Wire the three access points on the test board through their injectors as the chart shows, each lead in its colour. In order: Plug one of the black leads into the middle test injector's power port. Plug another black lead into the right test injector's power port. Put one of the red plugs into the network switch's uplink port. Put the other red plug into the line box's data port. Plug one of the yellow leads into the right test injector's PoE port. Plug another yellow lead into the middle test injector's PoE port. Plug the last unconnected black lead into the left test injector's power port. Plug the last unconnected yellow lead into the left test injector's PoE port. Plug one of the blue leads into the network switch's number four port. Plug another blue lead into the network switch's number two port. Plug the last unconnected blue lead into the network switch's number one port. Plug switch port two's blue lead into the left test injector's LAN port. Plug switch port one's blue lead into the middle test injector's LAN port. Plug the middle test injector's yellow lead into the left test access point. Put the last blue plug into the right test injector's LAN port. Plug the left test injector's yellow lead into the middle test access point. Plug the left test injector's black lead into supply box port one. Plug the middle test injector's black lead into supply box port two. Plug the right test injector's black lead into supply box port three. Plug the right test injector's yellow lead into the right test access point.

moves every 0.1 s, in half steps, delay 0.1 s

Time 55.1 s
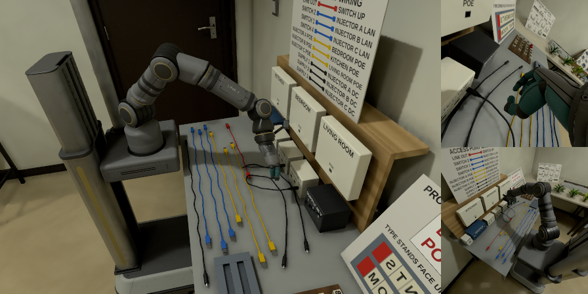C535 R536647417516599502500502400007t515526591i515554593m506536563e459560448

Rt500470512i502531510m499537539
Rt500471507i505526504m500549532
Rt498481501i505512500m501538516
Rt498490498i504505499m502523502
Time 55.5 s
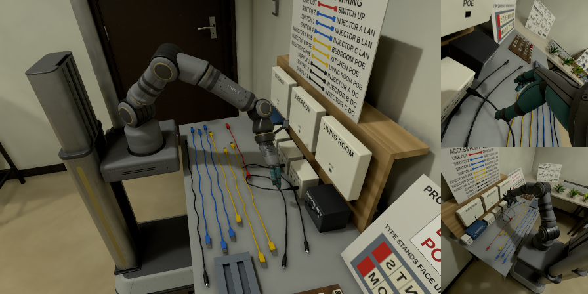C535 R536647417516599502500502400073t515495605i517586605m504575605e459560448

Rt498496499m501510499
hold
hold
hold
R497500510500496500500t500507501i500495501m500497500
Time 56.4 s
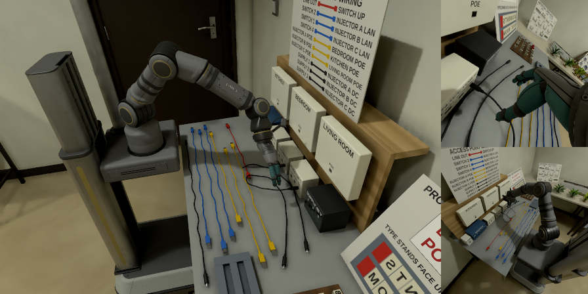C535 R535647421516599503505502400068t513500604i520578606m505582605e457558450

R467500624500454500500t500513500i500489500m500488500
R467500633500450500500t500514500i500489500m500488500e463468534
R468500634500448500500t500511500i500489500m500488500
R470502635499446502500t500503500i500494500m500493500
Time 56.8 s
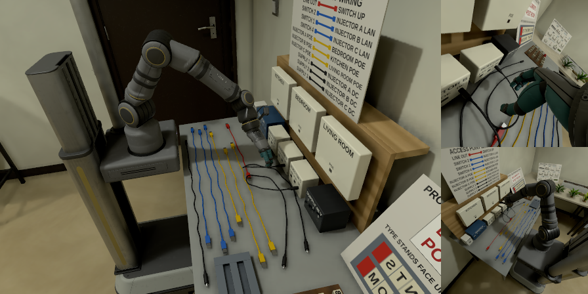C535 R529647443515599506532501405038t513515605i520565606m505567605e451551457

R470502635499444502500t500503500i500496500m500495500
R469502636499442502500t500503499i500497499m500499499
R470502635500442500500t502518495i499490497m500492497
R470502635500442500500t500502500i500498500m500499500
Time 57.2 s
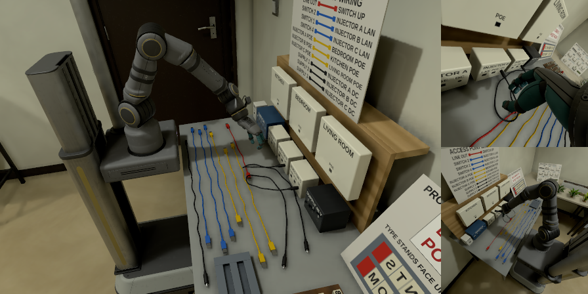C535 R524647468512599510562500422025t513521604i520557605m505559605e446547463

R473502634500442500500t501512497i499494499m500494499
R470500635500442500500t499492502i501505501m500502502
R468500634500444500500e504500514
R460500631500444500500
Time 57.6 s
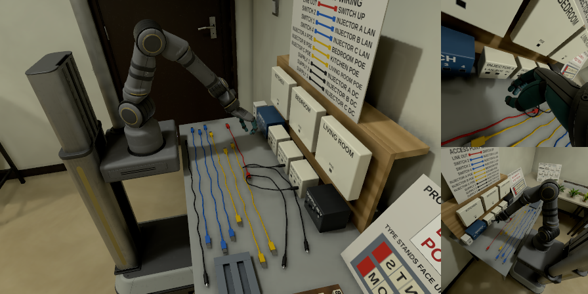C535 R519647493508599513586499450010t513530602i519552604m505554604e444546468

R453502628499444502500
R443502622499442502500
R435506615500444500500
R435514603500446500500
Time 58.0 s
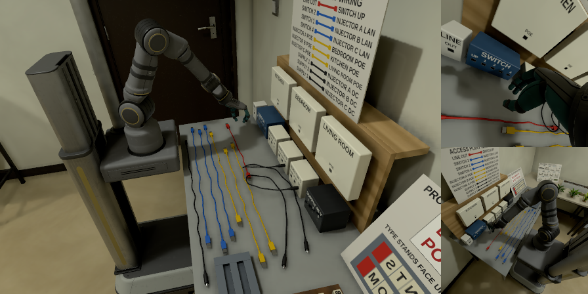C535 R511648516503599514599499483022t513522604i520557605m505557605e445546471

R443524594502450501500
R459534578502458501500
R472538562502466501500
R484532544500476500500
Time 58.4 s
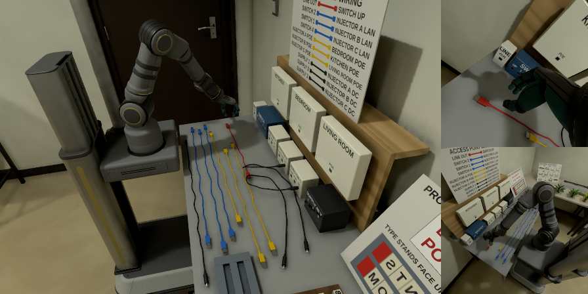C535 R500652534499599514599499515023t512522604i520557605m505557605e449548475

R491520527500484500500
R499508511
hold
R501500498
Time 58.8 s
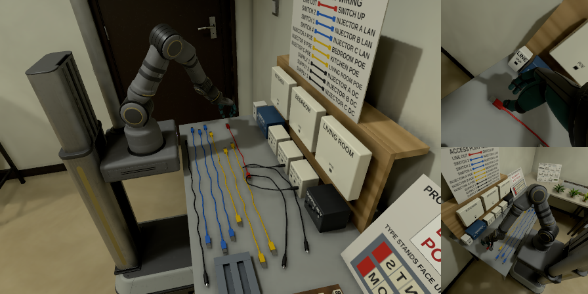C535 R498656541497599513596500526023t512522604i520557605m505557605e455552476

hold
hold
R501504498
R500512496
R501528494
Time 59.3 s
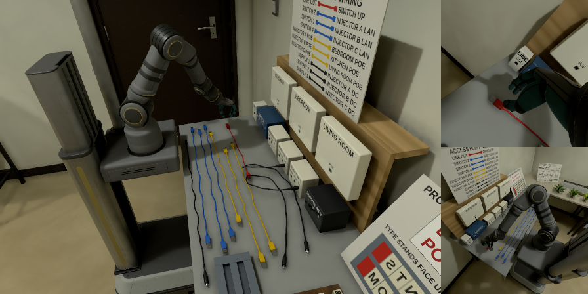C535 R498657541497599513596499526023t512522604i520557605m505557605e455552476

R500542491502502501500
R500548491
R502544492
R500536496500502500500
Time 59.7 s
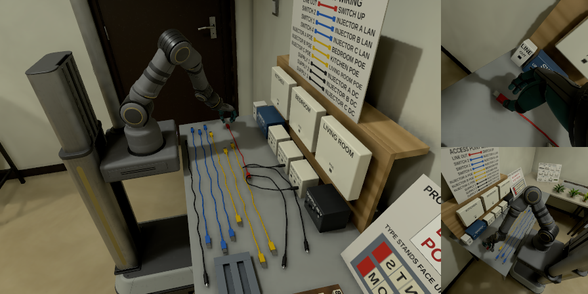C535 R497664539497599514597500525023t512522604i520557605m505557605e460556476

R501530498
R501520498
R501514498
hold
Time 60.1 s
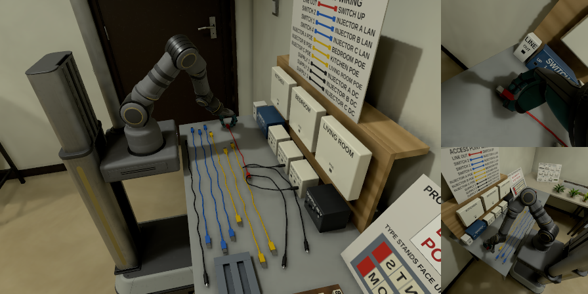C535 R498669539497599514597500525023t512522604i520557605m505557605e465561476

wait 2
Rt500503500i500498500m500497500
Rt500505500i500496500m500495500
Rt500505500m500495500
Rt500504500i500496500m500495500
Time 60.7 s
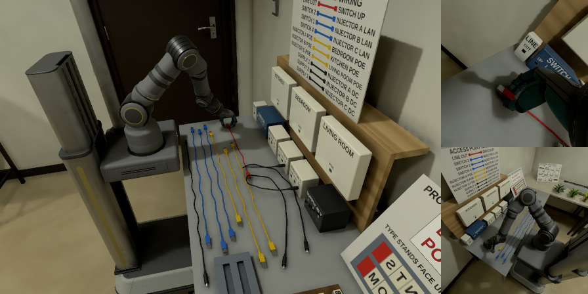C535 R498670539497599514597500525019t513524604i520555605m505554605e466562477

Rt500504500i500496500m500495500
Rt500500501i500496500m500499500
Rt500499500i500496500
Rt500505499i499500500m500498499
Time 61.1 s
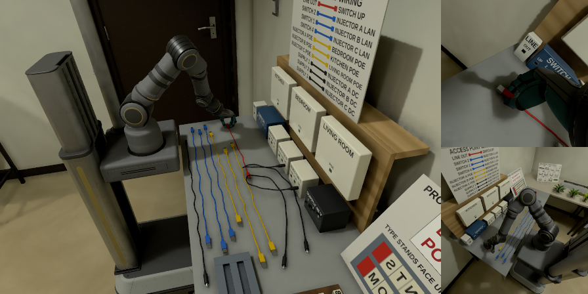C535 R498670539497599514597500525012t513526605i521551605m505551606e466561477

Rt501510497i499499499m500495498
Ri499499499
Rt501510497i499496499m500495498
Rt501508497
